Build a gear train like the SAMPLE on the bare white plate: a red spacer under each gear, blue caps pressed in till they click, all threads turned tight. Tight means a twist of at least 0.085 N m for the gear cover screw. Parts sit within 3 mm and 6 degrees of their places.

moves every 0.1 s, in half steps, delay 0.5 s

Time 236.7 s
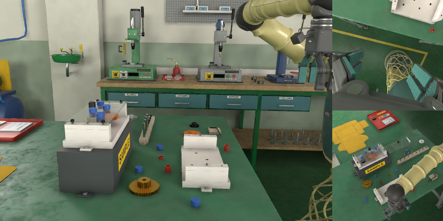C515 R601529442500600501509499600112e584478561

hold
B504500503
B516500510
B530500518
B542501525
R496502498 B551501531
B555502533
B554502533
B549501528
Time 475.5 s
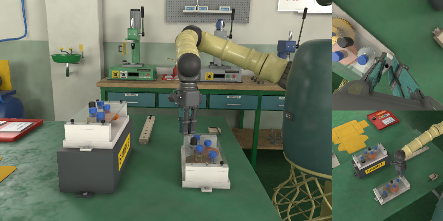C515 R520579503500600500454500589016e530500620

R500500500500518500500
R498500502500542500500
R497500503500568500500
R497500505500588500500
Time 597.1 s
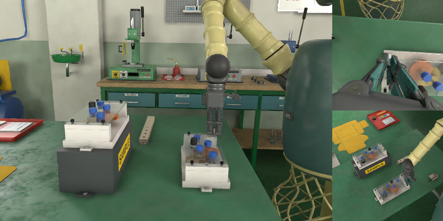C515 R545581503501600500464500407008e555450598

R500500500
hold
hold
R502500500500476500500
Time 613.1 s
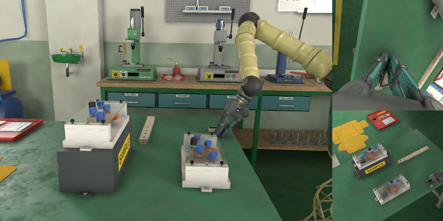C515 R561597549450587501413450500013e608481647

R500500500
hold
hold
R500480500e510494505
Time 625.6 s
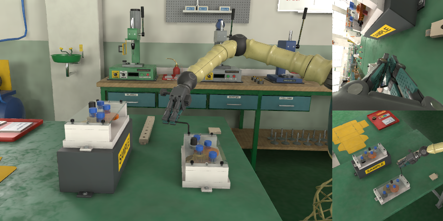C515 R505573513465551421519586547005e596505647

R495498491500488500500e491548513
R497490494500490500500
R498484498
R500484498500498500500
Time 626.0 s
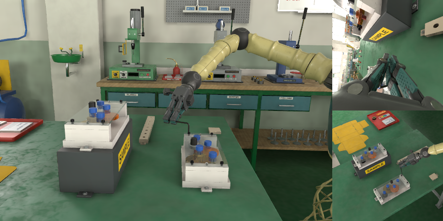C515 R505573514462551423522586546004e597501646

hold
hold
hold
R500488496498496500500
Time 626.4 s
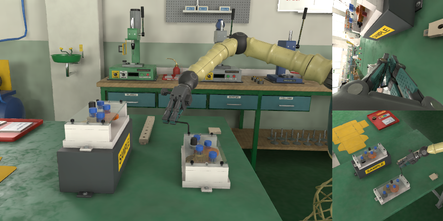C515 R504573513466551421519586548004e596506648

R499478490500492500500
R496482483500478500500
R494490475500464500500
R492502475498460500500
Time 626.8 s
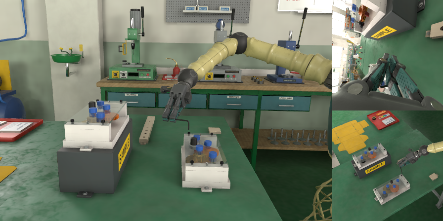C515 R504571513467551421519586548004e596506648

R494512475498460500500
R496514478498468500500e471560467
R498512484498480500500e480544476
Re491520489
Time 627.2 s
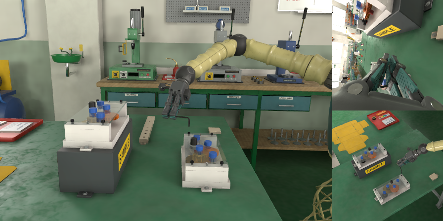C515 R504567511474552418514586549004e594511648

R500500498
R502500498500500500500
hold
R500502498
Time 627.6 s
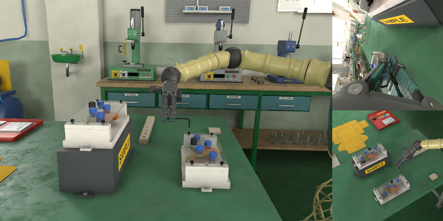C515 R503569506498551414500586551004e587527641

R500508498500502500500
R500514498502504500500
R500514498
R500508498500502502500
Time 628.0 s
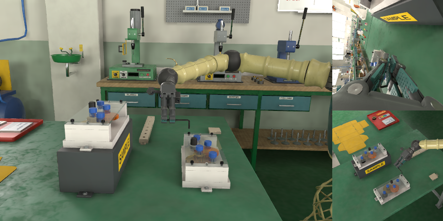C515 R503570505501550414498586550004e586529640

R500508498
R500508500
hold
hold
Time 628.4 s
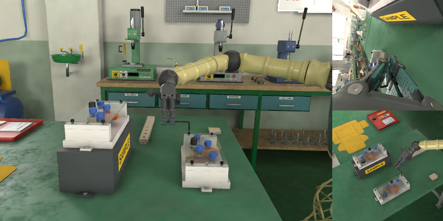C515 R503572505500551414499586551004e586529640

R500500498
hold
hold
R502500504500506500500
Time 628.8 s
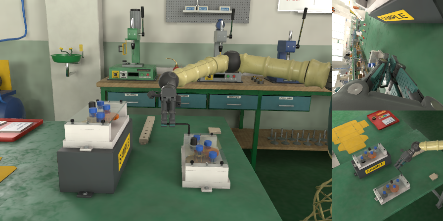C515 R503574505499551414499586551004e586530640

R501500508500514500500
R503500510500516500500
R503500510502516500500
R503500510502514500500
R503500510502514500500
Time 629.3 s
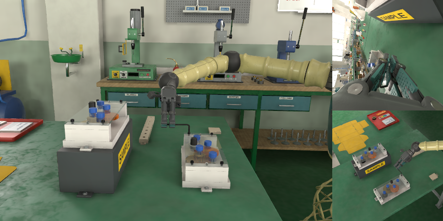C515 R503574505499551414499586551004e586530640

R503500510502516500500
R503500510502514500500
R501500506500508500500
hold
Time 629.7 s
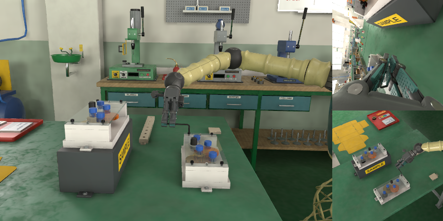C515 R503574507488551415505586551005e589526644

R500500502
hold
R500500502502502498500
R501500506502508498500
